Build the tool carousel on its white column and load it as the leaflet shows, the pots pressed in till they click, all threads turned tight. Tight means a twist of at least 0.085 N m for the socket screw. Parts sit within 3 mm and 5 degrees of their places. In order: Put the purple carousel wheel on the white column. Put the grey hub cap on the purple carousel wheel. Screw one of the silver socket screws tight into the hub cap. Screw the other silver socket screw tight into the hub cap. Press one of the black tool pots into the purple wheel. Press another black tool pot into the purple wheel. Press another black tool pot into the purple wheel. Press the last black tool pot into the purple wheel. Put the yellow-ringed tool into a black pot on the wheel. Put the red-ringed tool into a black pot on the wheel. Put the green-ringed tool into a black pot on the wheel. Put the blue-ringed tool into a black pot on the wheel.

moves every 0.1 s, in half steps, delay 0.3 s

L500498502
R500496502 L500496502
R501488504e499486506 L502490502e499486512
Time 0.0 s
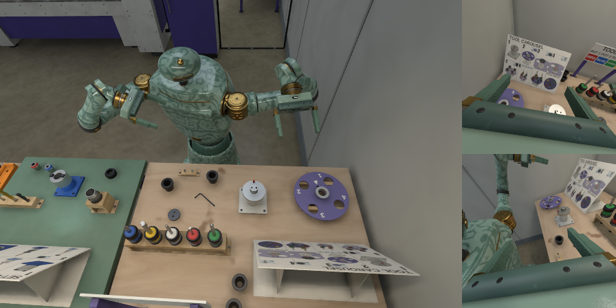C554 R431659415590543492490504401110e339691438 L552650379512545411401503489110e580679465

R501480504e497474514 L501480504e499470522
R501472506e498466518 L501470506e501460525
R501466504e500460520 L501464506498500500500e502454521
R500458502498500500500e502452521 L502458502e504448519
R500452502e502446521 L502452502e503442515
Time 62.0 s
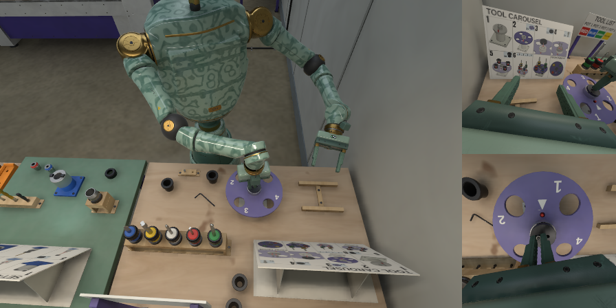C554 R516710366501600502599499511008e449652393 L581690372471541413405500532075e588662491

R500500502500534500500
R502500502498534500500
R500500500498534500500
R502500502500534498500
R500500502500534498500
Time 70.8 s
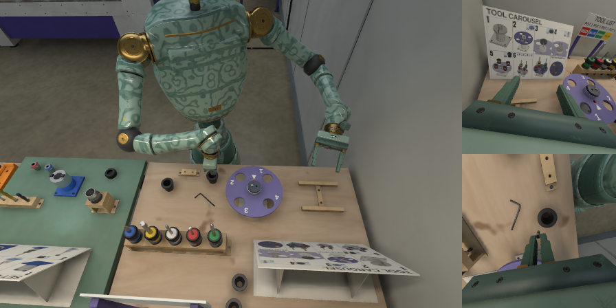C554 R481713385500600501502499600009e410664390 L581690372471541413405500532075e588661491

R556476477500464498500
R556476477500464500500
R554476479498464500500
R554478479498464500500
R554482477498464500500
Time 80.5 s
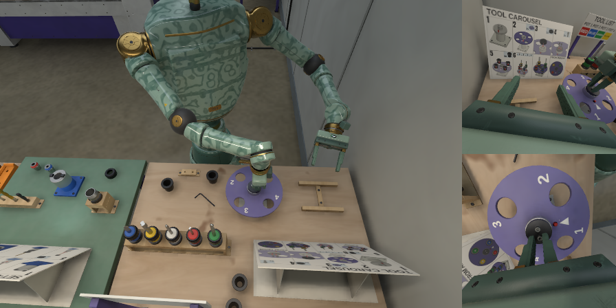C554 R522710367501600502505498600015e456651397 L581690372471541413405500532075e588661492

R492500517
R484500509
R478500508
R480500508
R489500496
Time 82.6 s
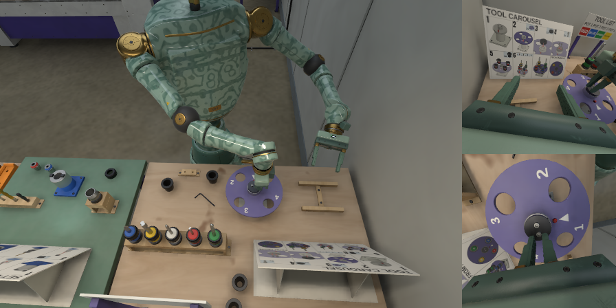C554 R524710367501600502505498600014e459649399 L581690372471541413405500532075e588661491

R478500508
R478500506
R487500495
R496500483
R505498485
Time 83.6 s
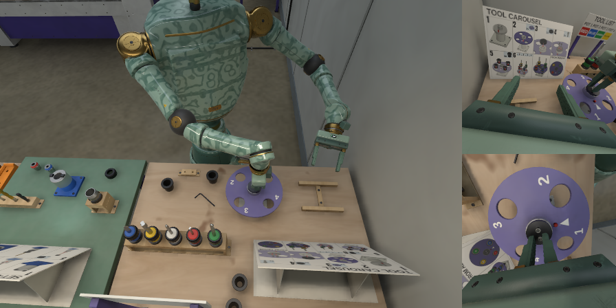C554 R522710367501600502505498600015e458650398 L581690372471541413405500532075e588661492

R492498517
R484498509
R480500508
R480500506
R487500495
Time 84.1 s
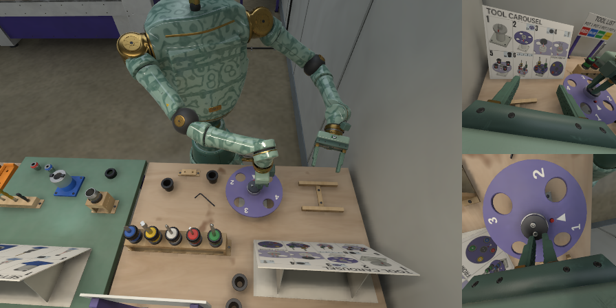C554 R523709368501600501505499600014e456652398 L582690372471541413405500532075e588661491

R496500483
R512498484
R521498490
R515500497
R505500503
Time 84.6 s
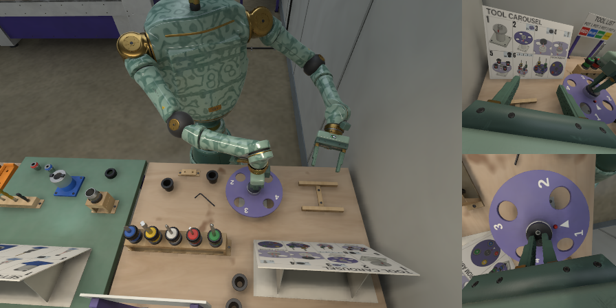C554 R520710367501600501505499600015e454653397 L581690372471541413405500532075e588661491

R501500504
hold
hold
hold
R500500500500500498486
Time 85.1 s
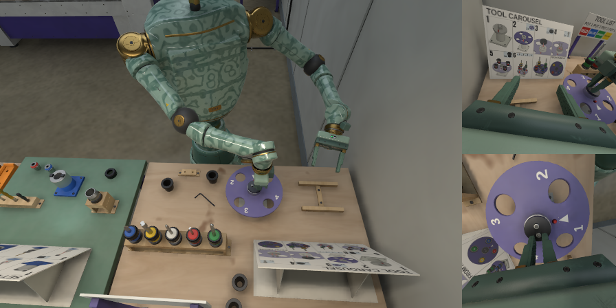C554 R523710367501600501505499600013e458651398 L581690372471541413405500532075e588661491

hold
R498498500
hold
R498500500500502500500
R498500500500516502500
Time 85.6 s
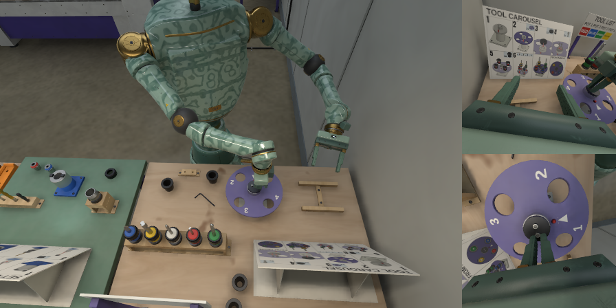C554 R523710367501600501505499600008e457651398 L581690372471541413405500532075e588661491

R498500498500530502500
R498500498500534500500
R498500498500534500500
R498500500500534500500
R498500500500536500500
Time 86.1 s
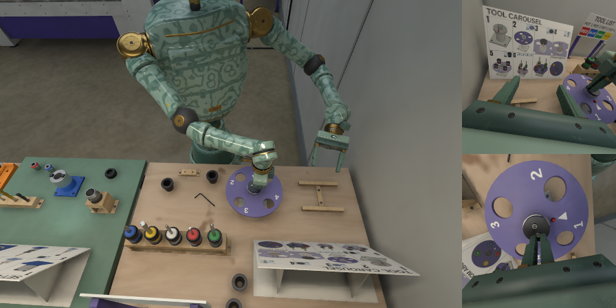C554 R523710367501600501517498599008e458651398 L582690372471541413405500532075e588661491

R498500500500536500500
R498500500500534500500
R498500502500534500500
R498500502500534500500
R498500502500536500500
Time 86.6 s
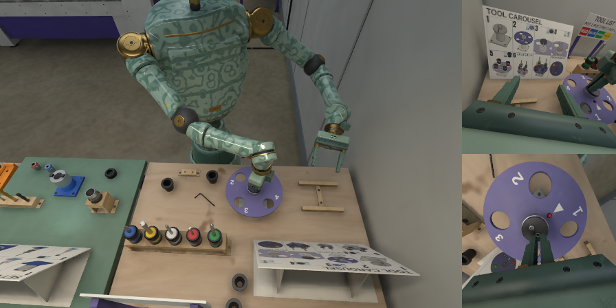C554 R523710366501600501552498585007e458651399 L581690372471541413405500532075e588661491

R498500502500536500500
R498500502500536500500e497496495
R500500502500534500500
R499500504500534500500
R499500504500534500500
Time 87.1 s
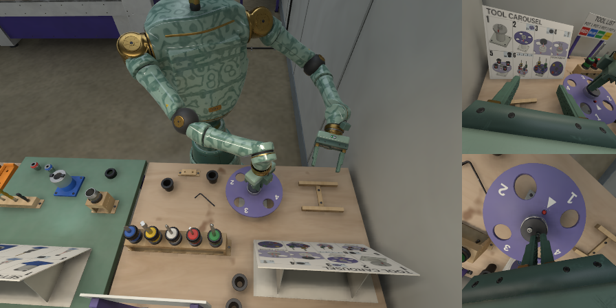C554 R522710365501600501577499563007e457651398 L581690372471541413405500532075e588661491

R499500504502534498500
R499500504502534498500
R501500504500520500500
R503498505500506500500
hold
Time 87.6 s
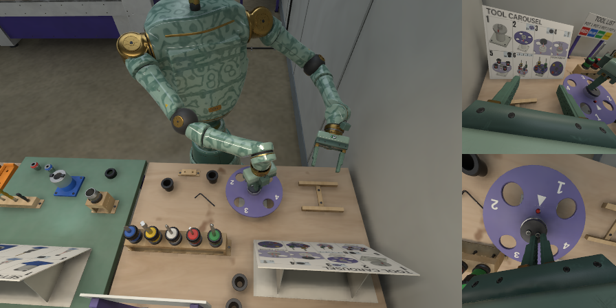C554 R522710365500600501593499538007e457651398 L581690372471541413405500532075e588661491

hold
R505500507502456498510
R507500508502414498508
R506500510500400498500
R503498505500400500500
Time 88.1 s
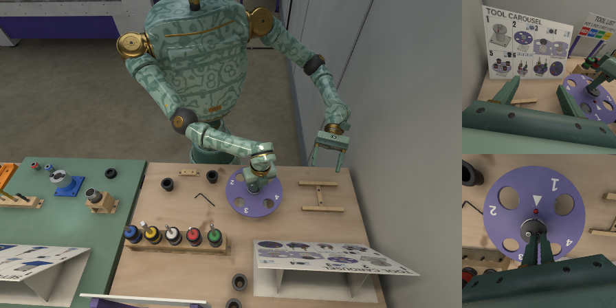C554 R522710365500600500594500533007e457651398 L581690372471541413405500532075e588661491

R501498504500400500500
R503498505500400500500
R499500506500400500500
R499498506500400500500
R497500505500400500500
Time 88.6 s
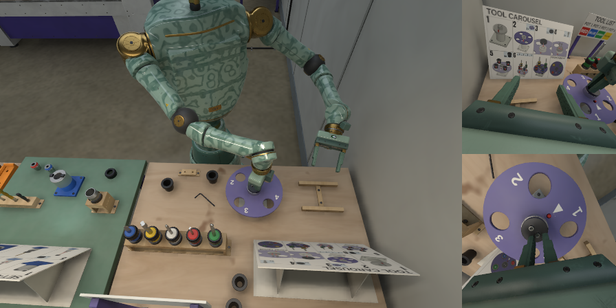C554 R523710367501600501529498596015e457651398 L581690372471541413405500532075e588661491

R499498506500400500500
R497500505500400500500
R495498503500414500484e491498492
R498498502500492500500
R506498493498572500500
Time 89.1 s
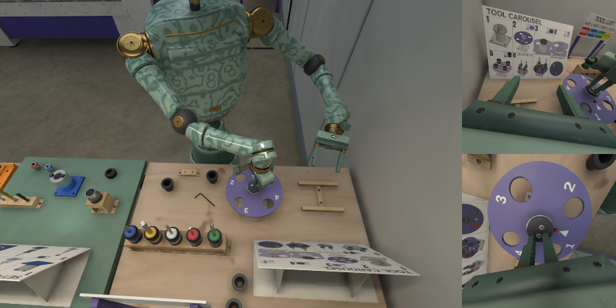C554 R523710368501600502438499578015e456652398 L581690372471541413405500532075e588661491

R506498493498606500500
R504498491498614500500
R502498490500616500500
R502496492498618500500
R500496492498616500500
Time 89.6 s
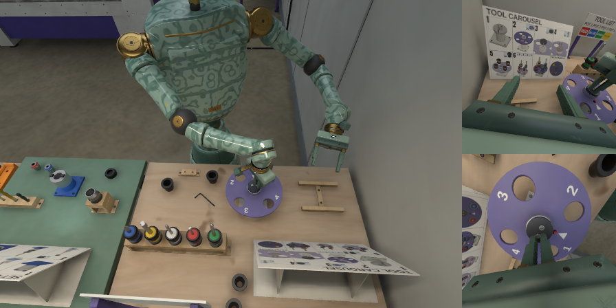C554 R523710368501600502455499589008e456651398 L581690372471541413405500532075e588661491

R499496494498614498500
R497496495498614498500e497500495
R498496498500598500510
R502496500500518500507
R503498503500432500500
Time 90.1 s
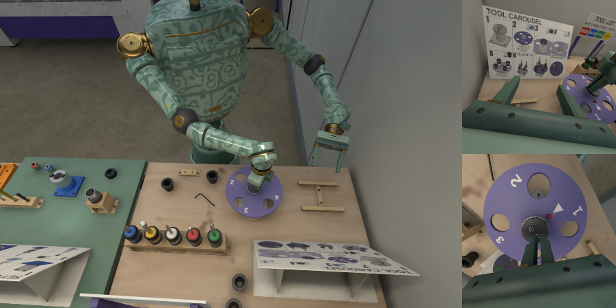C554 R522710366501600501558499581008e457651399 L581690372471541413405500532075e588662491

R503500505500394500500
R501500506500388500500
R501500506500388500500
R499500506500388500500
R498498508500386500500
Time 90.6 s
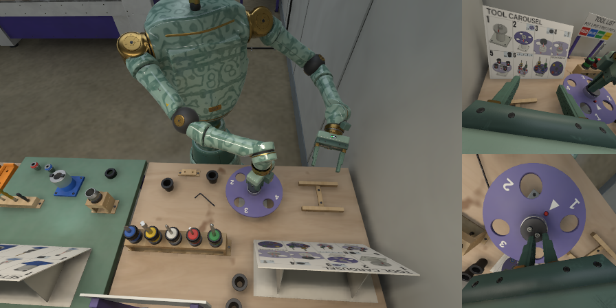C554 R523710366501600501553499585015e458651399 L582690372471541413405500532075e588661491

R496500507500386500500
R497500505500388500500
R497498505500404500485e491498492
R498498502500484500500
R501500496500564500500
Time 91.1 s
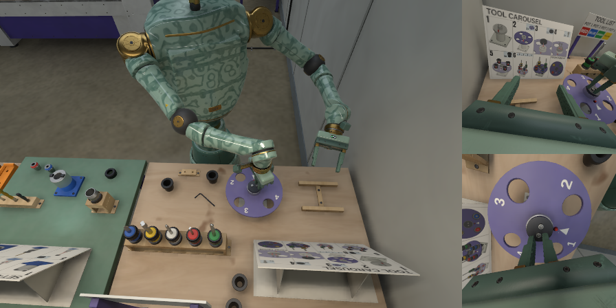C554 R523710368501600501450499587015e456652398 L581690372471541413405500532075e588661491

R504500493500576500500
R501500494500554500500
R501500494498542500500
R500500500500496500500
hold
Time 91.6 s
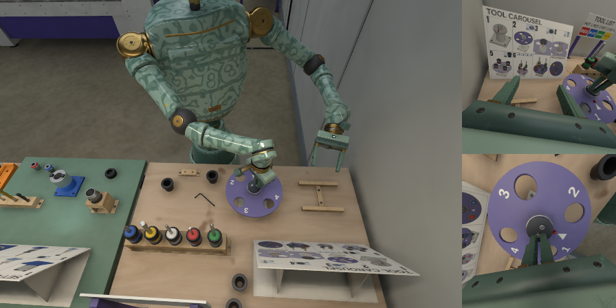C554 R523710368501600502446499584007e456651398 L581690372471541413405500532075e588661491

R498500500500494500500
hold
hold
R498500498498516500500
R497500495498530500500
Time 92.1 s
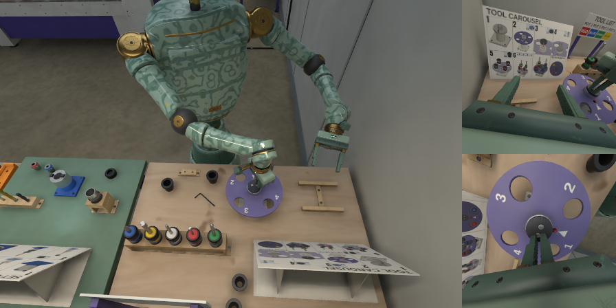C554 R523710368501600502451498587007e457651398 L582690372471541413405500532075e588661491

R497500495500534500500
R500500500500498500500
hold
hold
hold
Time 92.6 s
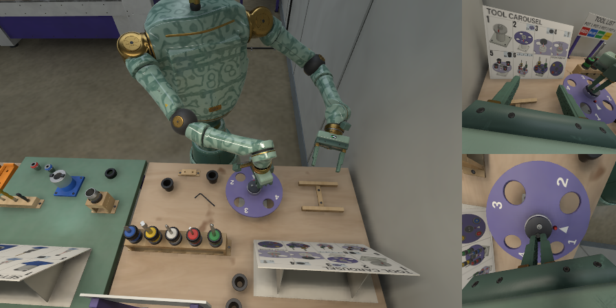C554 R523710368501600502463499593008e456651398 L582690372471541413405500532075e588661491

hold
R497500497500510500500
R497498497498522502500
R497498495498526502500
R497498497500526500500
R497498497500516500500
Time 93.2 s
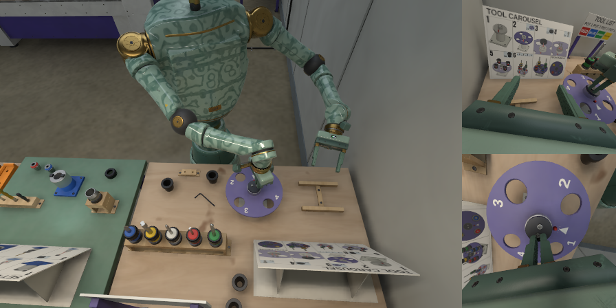C554 R523710368501600501467499594008e456652398 L582690372471541413405500532075e588661491

hold
hold
R498498502500500500500
hold
hold
hold
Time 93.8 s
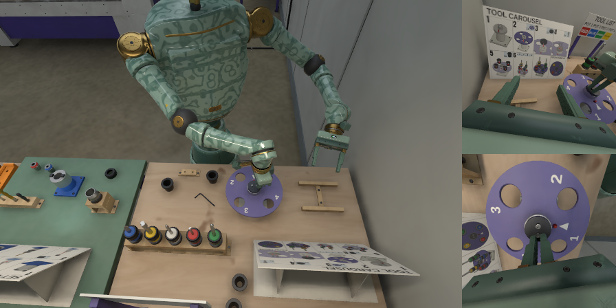C554 R523710368501600502478499597008e456652398 L582690372471541413405500532075e588661491

R498498500500500500510
hold
hold
hold
R500494502
R500480500498498502500
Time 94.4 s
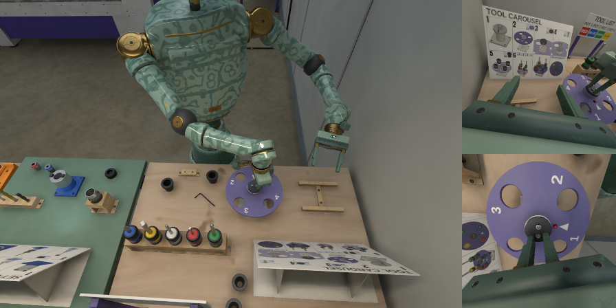C554 R523710368501600502477499597018e456652398 L581690372471541413405500532075e588661491

R498470498496492501540
R497476497491482502540
R495488493485472503539
R495496493483468503500
R493500492483468503500
R491502494483468504500
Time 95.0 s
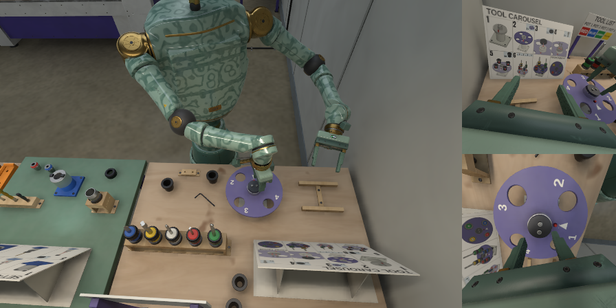C554 R522705367500600496468504595072e455651396 L581690372471541413405500532075e588661491

R489502496483468504500
R488502497483470503500
R488502499483468503500
R485502501483468503500
R483500503483470503500
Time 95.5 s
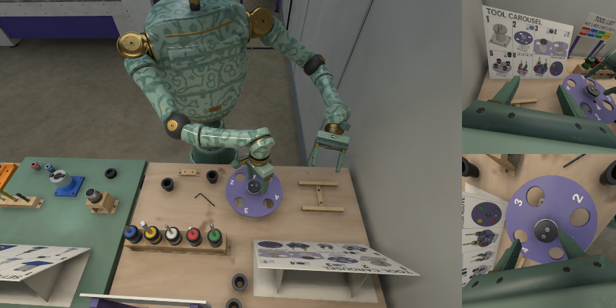C554 R521705365501598481443516581074e450654395 L581690372471541413405500532075e588661491

R483502504485470503500
R480502506485468505500
R480500506483468504500
R480500506483468503500
R480502508483468503500
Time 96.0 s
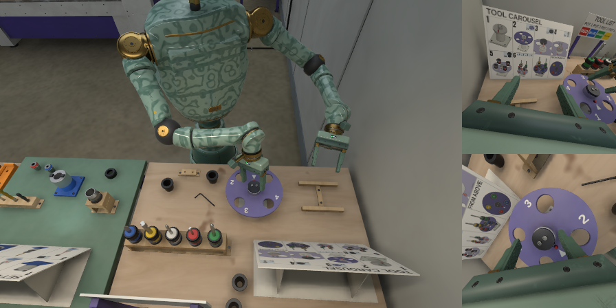C554 R517705365507594466421526556074e441659393 L581690372471541413405500532075e588661491

R478502509483468503500
R475500513485470503500
R474502515485470503500
R472504515483468503500
R470506516483468503500
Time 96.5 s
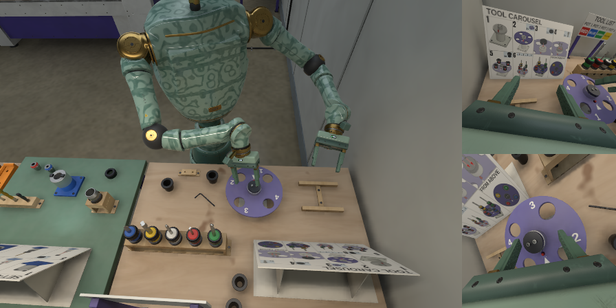C554 R510706367518587453407530521074e427662390 L581690372471541413405500532075e588661491

R469508520483468503500
R469512522483468503500
R467512521483468503500
R464512523483468503500
R462514525485470503500
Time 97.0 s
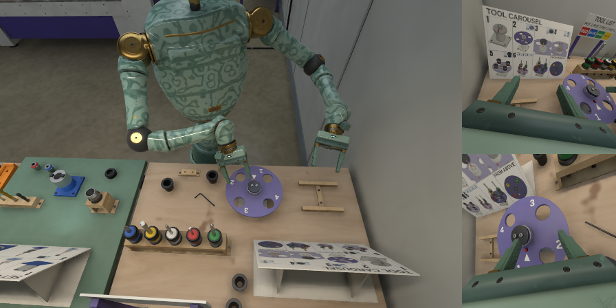C554 R503707371531579447405529487074e412662388 L581690372471541413405500532075e588661491

R462516527485470503500
R461518528483468503500
R459522530483468503500
R456528534483468503500
R454534535483468503500
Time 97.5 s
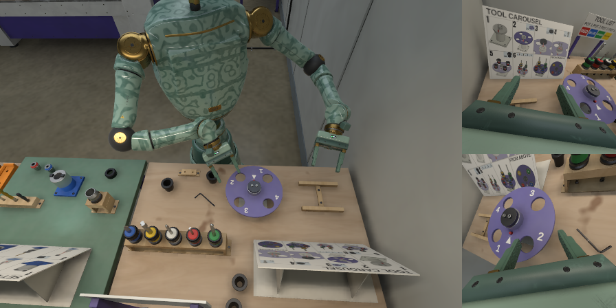C554 R493711378545571446413521455074e397661389 L581690372471541413405500532075e588661491

R454536533483470503500
R454538535484470501500
R454538535485470501500e456488513
R458534532487472503500
R471522522489480502500
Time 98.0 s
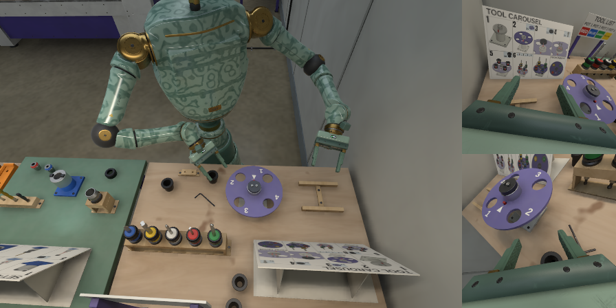C554 R482719386558564450429510431074e385659392 L581690372471541413405500532075e588661491

R483514513494488501500
R492506507
hold
hold
hold
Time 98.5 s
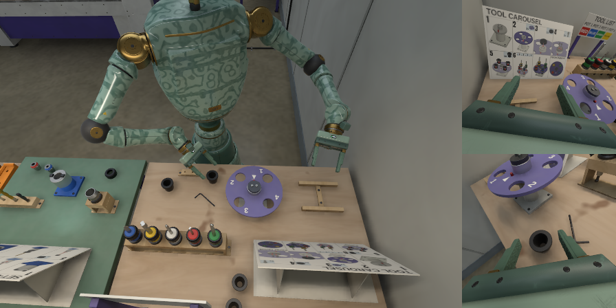C554 R472727394567560457446500416074e376657395 L581690372471541413405500532075e588661491

hold
hold
R502498498
hold
R500500500
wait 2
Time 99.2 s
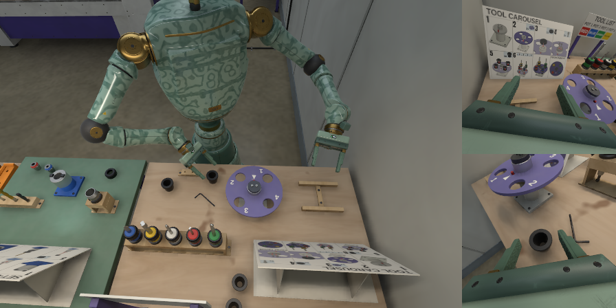C554 R472727393567560457446500416074e376657395 L581690372471541413405500532075e588661491

R505508497
R512518492
R516522491
R514522493500500500485
R507514495
R502504498
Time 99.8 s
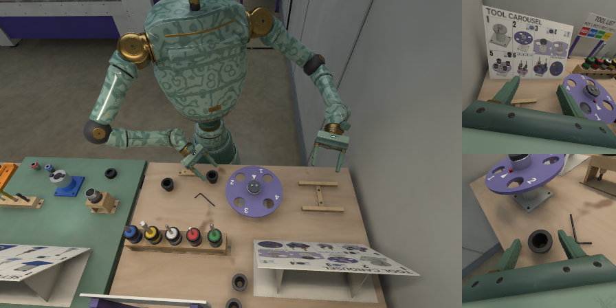C554 R474730392567560456446500416074e378659395 L581690372471541413405500532075e588661491

hold
hold
R500500500
R500500500500500500460
R500500500500500500460
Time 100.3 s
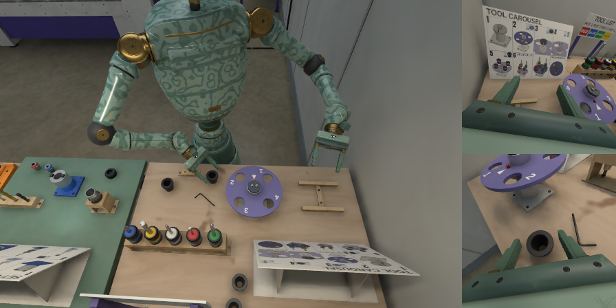C554 R475732391567560456446500416063e380660395 L581690372471541413405500532075e588661491

R500500500500500500490
R500500500500500500490
R500500500500500500490
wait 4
R500484500
R504464501
R518438494500502500500
R532420486500504500500
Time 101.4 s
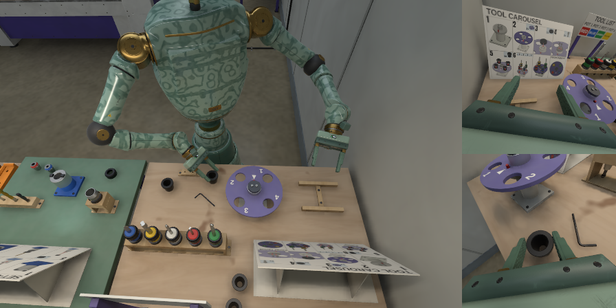C554 R475732391567560456446500416052e380660395 L581690372471541413405500532075e588661491

R543414481500504500500e527468469
R554412477500504500500e540470466
R561420474498506500500e552478468
R571428472498508500500e566482469
R580444470500510500500e582488473
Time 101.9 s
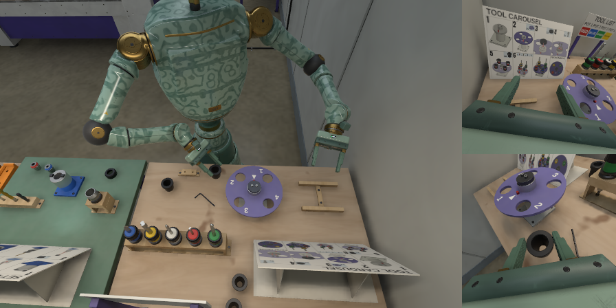C554 R483713388566560455443500418052e385652388 L581690372471541413405500532075e588661491

R587458467500512500500
R593466467498512500500
R597470470498512500500
R597482476500516500500
R596494484498520500500
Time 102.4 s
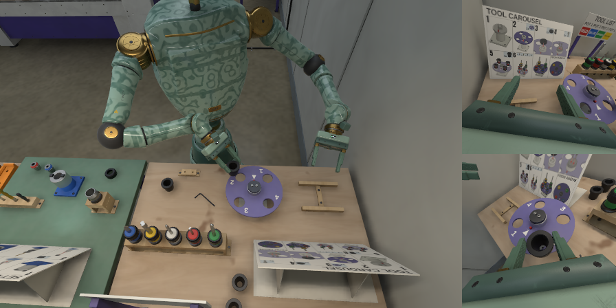C554 R505697379561560449436500423052e408649381 L581690372471541413405500532075e588662491

R586520500498522500500
R573540514498524498500
R546540522498520498500
R517528524500512498500
R503516515
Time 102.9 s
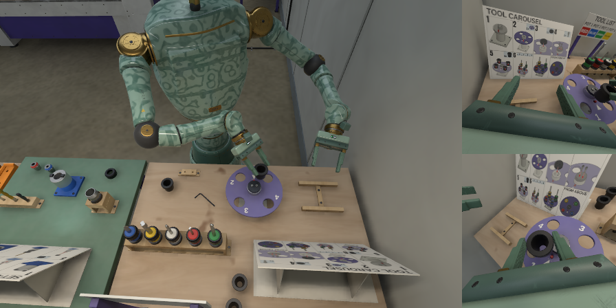C554 R531697375551561439423500436052e436655388 L582690372471541413405500531075e588662491

hold
hold
hold
hold
hold
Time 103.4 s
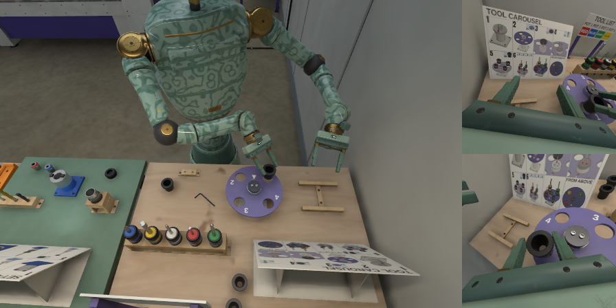C554 R535702379547560435419501442052e441659392 L581690372471541413405500532075e588661491

R498500502
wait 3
R499508496
R497518493500500502500
R499526496
R500532500
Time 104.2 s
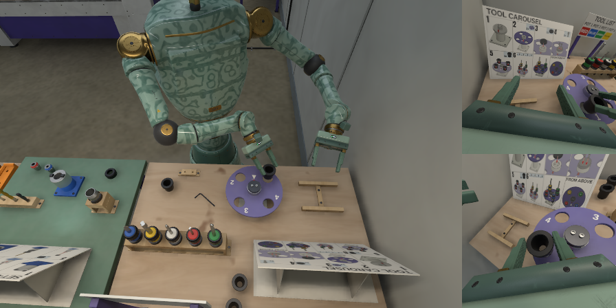C554 R535702379547560435419501442052e440659392 L581690372471541413405500532075e588662491

R500534500
R498534502
R498530502
R500526502
R500522502
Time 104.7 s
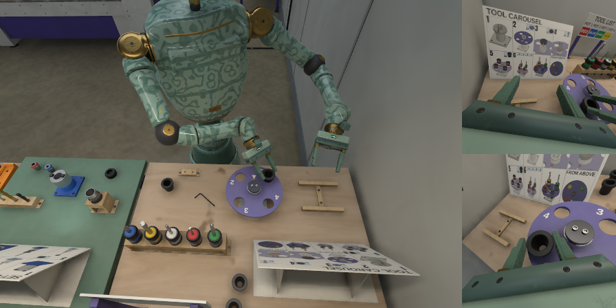C554 R535711378546560435418500442052e441662395 L581690372471541413405500532075e588662491

R500524502e505502505
R500526502e505500503
R500522502505500503500
R500512502
R500502502
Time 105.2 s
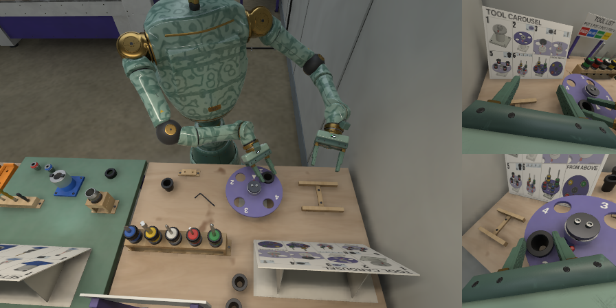C554 R535715378547558434418500442052e442662396 L581690372471541413405500532075e588661491

R500500502
hold
hold
hold
R500500502502500500518
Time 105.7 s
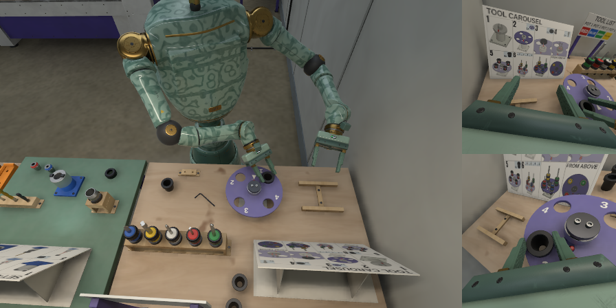C554 R535715378546560435418500443052e442662395 L582690372471541413405500532075e588662491

hold
hold
hold
R498496500
R494486507498500500500
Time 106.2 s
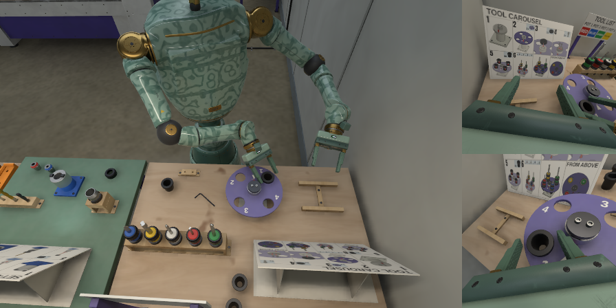C554 R535715378546561435418500443070e442662395 L582690372471541413405500532075e588661491

R485472513498500500504
R465456509498502500500
R445448498500506500500
R424464482500508500500
R409490466500508502500
R399508466502510502500e415494478
